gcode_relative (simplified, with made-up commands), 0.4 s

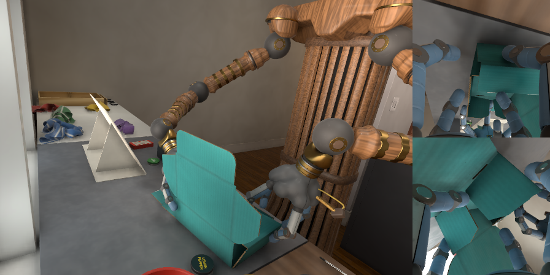R 667 51 917, -12 81 -58, -9 57 82, 79, tips 0 -39 177, 93 0 179, 0 60 179, -93 0 179. L 567 260 940, 10 -32 -94, 50 83 -24, 92, tips 0 56 179, 55 0 179, 0 -55 179, -58 -6 179. Base. Camera 1061 598 1323, -57 -77 -29, -82 56 11

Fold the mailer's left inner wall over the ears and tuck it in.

T1 G91 G1 X0.2 Y0.3 Z-0.2 A0.0 B0.0 C0.0 S87.2
T1 M100 (thumb) 0.0 -10.0 3.9
T1 M100 (index) -2.8 1.0 0.3
T2 G91 G1 X14.2 Y5.1 Z6.2 A-2.4 B2.9 C-12.2 S89.9
